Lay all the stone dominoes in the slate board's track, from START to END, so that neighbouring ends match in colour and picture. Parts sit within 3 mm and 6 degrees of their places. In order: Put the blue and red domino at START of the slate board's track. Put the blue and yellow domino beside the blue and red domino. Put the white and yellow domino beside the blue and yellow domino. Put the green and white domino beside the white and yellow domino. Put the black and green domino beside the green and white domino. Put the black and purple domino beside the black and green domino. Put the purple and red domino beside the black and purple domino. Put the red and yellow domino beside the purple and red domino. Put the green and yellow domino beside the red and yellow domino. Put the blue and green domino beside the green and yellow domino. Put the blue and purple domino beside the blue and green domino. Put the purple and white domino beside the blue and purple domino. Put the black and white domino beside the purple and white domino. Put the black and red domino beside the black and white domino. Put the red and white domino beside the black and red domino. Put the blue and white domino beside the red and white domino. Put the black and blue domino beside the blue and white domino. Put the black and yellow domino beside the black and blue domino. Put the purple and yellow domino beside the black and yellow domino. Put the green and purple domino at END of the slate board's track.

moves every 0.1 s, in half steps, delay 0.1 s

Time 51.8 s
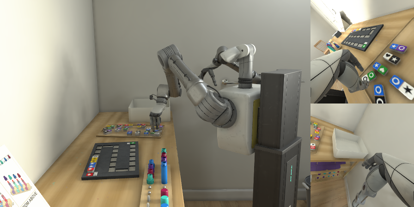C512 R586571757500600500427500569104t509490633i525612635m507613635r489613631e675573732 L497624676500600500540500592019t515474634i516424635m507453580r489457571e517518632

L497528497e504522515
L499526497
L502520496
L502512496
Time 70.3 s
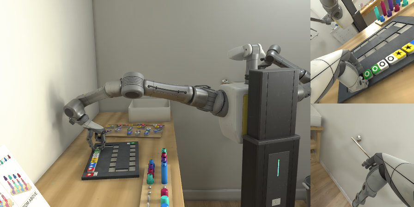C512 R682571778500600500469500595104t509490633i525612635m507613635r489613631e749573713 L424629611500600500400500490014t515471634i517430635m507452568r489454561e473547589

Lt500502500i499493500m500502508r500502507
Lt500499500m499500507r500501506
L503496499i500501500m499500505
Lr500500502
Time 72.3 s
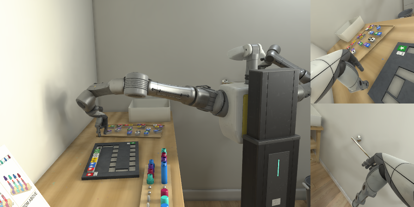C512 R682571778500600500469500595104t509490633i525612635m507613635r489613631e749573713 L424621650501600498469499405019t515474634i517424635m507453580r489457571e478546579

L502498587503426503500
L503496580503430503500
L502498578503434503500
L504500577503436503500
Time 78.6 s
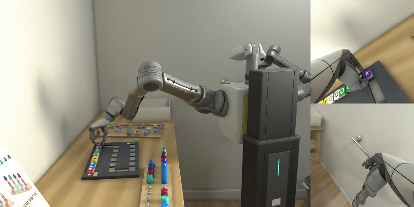C512 R682571778500600500469500595104t509490633i525612635m507613635r489613631e749573713 L423628625500600500600500508011t515469634i517432635m507451567r489453560e494535562

Lt501485496
Lt501485496
Lt501485496
Lt501485496
Lt500489497i501511497
Lt500496499i500504499
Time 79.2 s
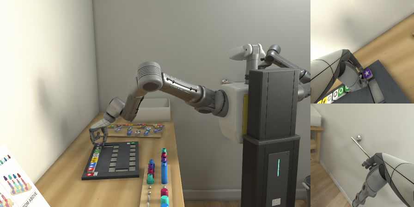C512 R682571778500600500469500595104t509490633i525612635m507613635r489613631e749573713 L423629625500600500600500508011t515469634i517432635m507451567r489453560e493535563

Lt500501500i500499500
hold
Li500499500
Lt500501500i500499500
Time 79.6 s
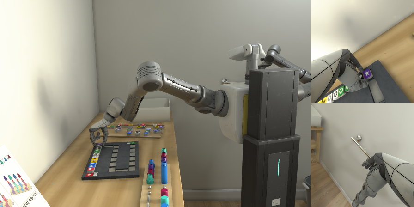C512 R683571778500600500469500595104t509490633i525612635m507613635r489613631e749573713 L423629625500600500600500508014t515471634i517431635m507451567r489453560e493535563

Lt499503500i500497500
Lt499504500i500496500
Lt499502500
hold
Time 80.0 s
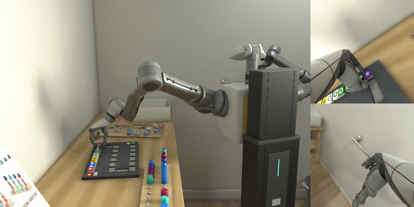C512 R682571778500600500469500595104t509490633i525612635m507613635r489613631e749573713 L423629625500600500600500508018t515473634i517428635m507451567r489453560e493535563

Lt500499500
L501496498
hold
L503492499i500499500m500501504r500502503
L503488499m500501506r500501505
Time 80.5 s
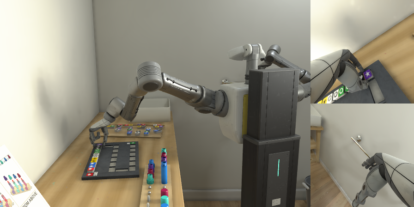C512 R682571778500600500469500595104t509490633i525612635m507613635r489613631e749573713 L423629625500600500600500508018t515473634i516426635m507451567r489453560e493535563

L501480498t500501500i500499500m500500506r500501506
L502472501500502500500m500499505r500501506
L511468518500512500500m500499504r500501505
L522468543500524500500m500500502r500501504
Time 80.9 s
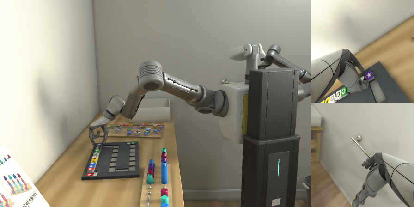C512 R682571778500600500469500595104t509490633i525612635m507613635r489613631e749573713 L423625625500600500600500508019t515474634i517425636m507452574r489455567e495534562

L536478570500538500500m500500502r500501502
L545490589500550500500m500500502
L551496605500558500500e479510517
L554498613503562499500m500500502e471516524
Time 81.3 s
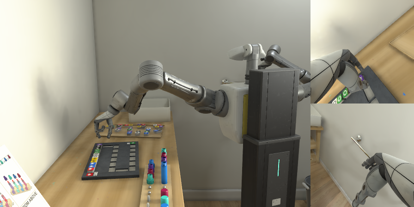C512 R683571778500600500469500595104t509490633i525612635m507613635r489613631e749573713 L429621638500600499599500483020t515474634i517425636m507452577r489456571e494533563

L557498616503564499500e467514533
L557498616503566499500m500501501e464514541
L557498616500566500500m500501501e460514550
L557498616502566501500e457520555
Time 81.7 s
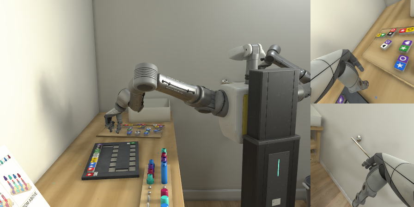C512 R683571778500600500469500595104t509490633i525612635m507613635r489613631e749573713 L440621662500600499581500441019t515474634i517425636m507452579r489456571e488536569

L556500614503566499500
L557498616503566499500
L557498616501564498500
L557498616500564500500
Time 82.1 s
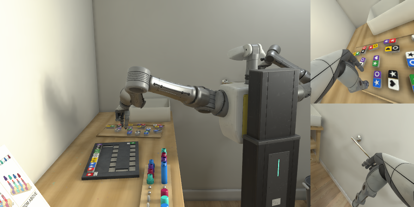C512 R682571778500600500469500595104t509490633i525612635m507613635r489613631e749573713 L452621686500600500545500411019t515474634i517425636m507453580r489456571e479541581

L557498614500564500500
L556500612502564501500
L549502600503558499500
L540506585502548501500
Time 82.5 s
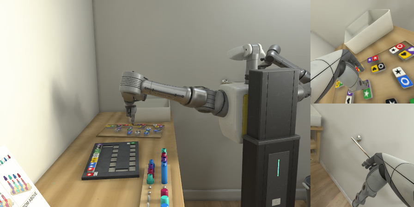C512 R682571778500600500469500595104t509490633i525612635m507613635r489613631e749573713 L463621711500600499501499400019t515474634i517425636m507453580r489456571e470547601

L531508563502536501500
L522512539500524500500e494512557
L511508518500512500500
hold
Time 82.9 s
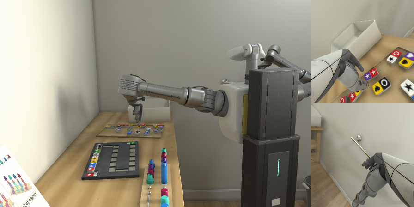C512 R682571779500600500469500595104t509490633i525612635m507613635r489613631e749573713 L470623725500600500474500404019t515474634i517425636m507453580r489456571e467551616

L501498498
hold
hold
hold
hold
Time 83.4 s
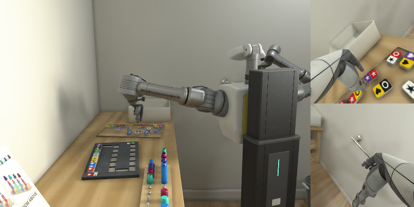C512 R683571778500600500469500595104t509490633i525612635m507613635r489613631e749573713 L470624726500600500472500404019t515474634i517425636m507453580r489456571e467551617

L499500497
hold
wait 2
L503502497
L505506498
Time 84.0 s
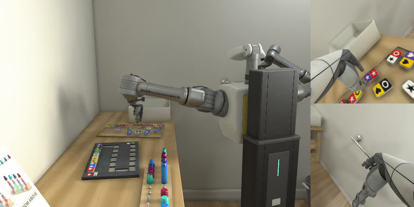C512 R683571778500600500469500595104t509490633i525612635m507613635r489613631e749573713 L470624726500600500472500404019t515474634i517425636m507453580r489456571e467551617

L505510498
L503514499
L501518498
L501520498
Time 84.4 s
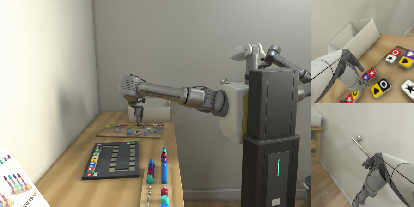C512 R683571778500600500469500595104t509490633i525612635m507613635r489613631e749573713 L471627726500600500472500404019t515474634i517425636m507453580r489456571e467552618

L501518498
L501514498
hold
hold
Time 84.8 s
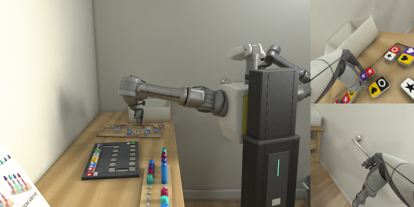C512 R683571778500600500469500595104t509490633i525612635m507613635r489613631e749573713 L471630726500600500472500404019t515474634i517425635m507453580r489456571e467553618

hold
Lt501497500i500503500
Lt501496500i500505500
Li500505500
Lt501497501i500506500
Lt500497501i500507500
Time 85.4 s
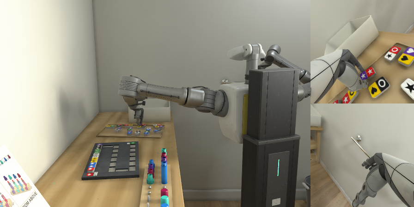C512 R683571778500600500469500595104t509490633i525612635m507613635r489613631e749573713 L471630726500600500472500404015t515471634i516427636m507453580r489456571e467553618

Lt501496500i501507500
Li500505499
Lt501491497i502511496m500500498r500500499
Lt501486496i502516495m500500496r500500497
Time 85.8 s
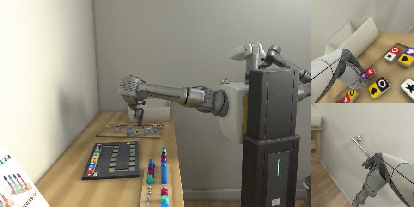C512 R683571778500600500469500595104t509490633i525612635m507613635r489613631e749573713 L471630726500600500472500404011t515469635i516430637m507453580r489456571e467553618

Lt501484495i503519494r500500497
L500498496t501486496m500500497r500500497
L500492496t501486496i503518494m500500497r500500497
L500480496t501487496m500500497r500500497
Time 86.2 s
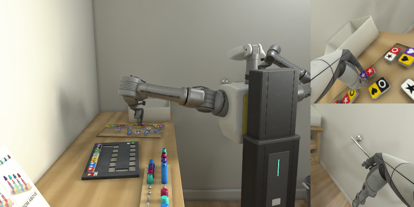C512 R683571778500600500469500595104t509490633i525612635m507613635r489613631e749573713 L471630726500600500472500404009t516467634i516430636m507453576r489456568e467553618

L500466496t501487496m500500497r500499497
L496456485t501485496m500500497r500499497
L487454466500496500500t501485496m500500497r500499497
L474462437501494498500t501484496m500500497r500499497
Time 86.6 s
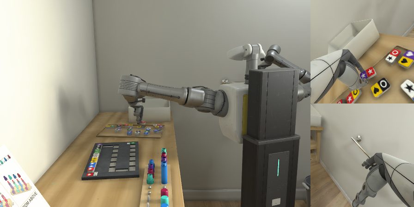C512 R682571778500600500469500595104t509490633i525612635m507613635r489613631e749573713 L470625725500600500472500404010t516468634i516431635m507453572r489455564e467551616

L462476410501490498500t501484495m500499497
L454490389500490500500t501484495r500499499
L450496378500488500500t501484495r500499499
L448498375498488499500t501485496
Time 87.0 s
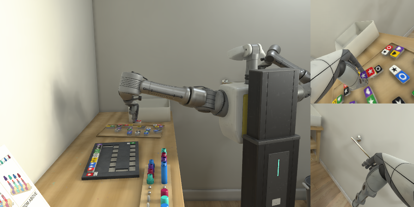C512 R682571778500600500469500595104t509490633i525612635m507613635r489613631e749573713 L463620708500600501478501402010t516468634i516431635m507452568r489454561e471546600

L447500372498486499500t501485496
L448498373498486499500t501485495e542478418
L447498370498488499500t501484495e542484423
L447498370498488499500t501484495e543488430
